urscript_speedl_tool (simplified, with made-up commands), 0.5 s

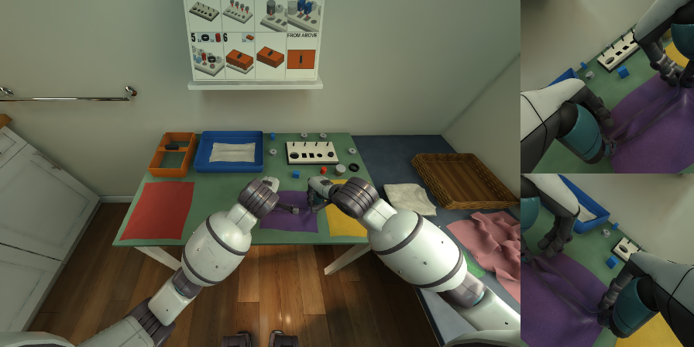R 203 638 359, 0 100 1, -16 -1 99, 0, tips 21 38 152, 29 57 153, 7 60 152. L 36 638 357, 1 100 1, -16 1 -99, 19, tips 20 -38 153, 31 -77 155, 6 -78 154. Base. Head 0 52. Camera 693, 0 79 61, 100 0 0

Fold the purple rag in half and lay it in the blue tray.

right: speedl(in_tool([0.000, 0.000, 0.000, 0.00, 0.00, 0.00]), a=5)
right: rq_move(255)
right: set_thumb([0.000, 0.000, 0.000])
right: set_index([0.000, 0.000, 0.000])
right: set_middle([0.000, 0.000, 0.000])
left: speedl(in_tool([0.009, 0.001, 0.005, -0.02, 0.00, 0.03]), a=5)
left: rq_move(164)
left: set_thumb([0.001, 0.015, 0.001])
left: set_index([-0.002, -0.016, 0.000])
left: set_middle([0.000, -0.016, 0.000])
set_base([0.000, 0.000, 0.000])
set_head([0.00, 0.00])
